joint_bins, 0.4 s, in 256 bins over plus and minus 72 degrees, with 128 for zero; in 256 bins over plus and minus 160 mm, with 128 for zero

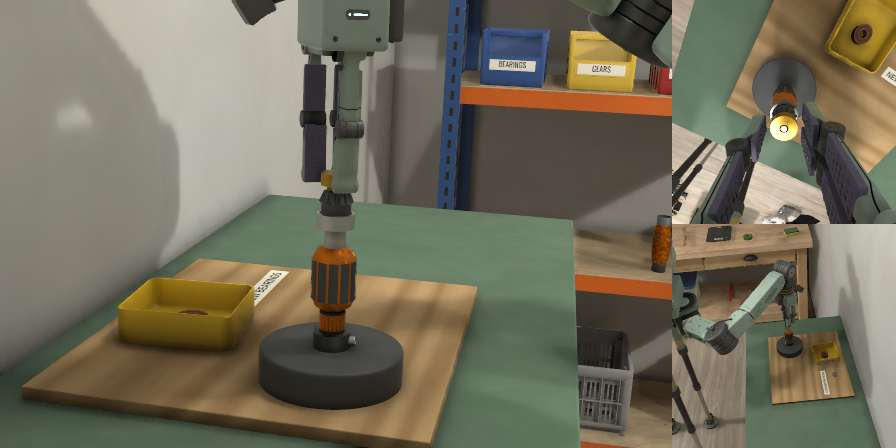R joints 61 109 -68 102 -66 106 19, 669 -46 1020, 0 0 -100, 49 -87 -1, 35. Torso joints 606. Camera 502 691 1160, 21 -95 -24, -97 -23 3

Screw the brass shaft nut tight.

128 128 128 128 128 129 43 75 127
